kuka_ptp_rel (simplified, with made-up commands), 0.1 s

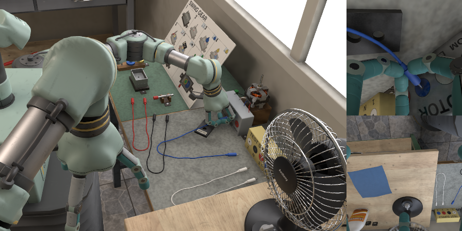R joints 167 54 -115 109 -97 150 106, 258 -300 396, -1 0 -100, 34 94 0, 142, tips 0 -82 147, 71 41 147, -71 41 147. L joints 85 41 -87 81 98 -88 -26, 654 281 23, 35 1 -94, 6 100 3, 4, tips 0 13 131, 6 -6 131, -5 -7 131. Torso joints 302. Camera 314 -678 881, 13 75 -65, 99 -11 7

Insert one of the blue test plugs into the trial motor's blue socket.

L: PTP_REL {A1 -0.03, A2 -0.18, A3 0.01, A4 -0.20, A5 -0.03, A6 0.03, A7 -0.03}
L: GRIP(5.2)
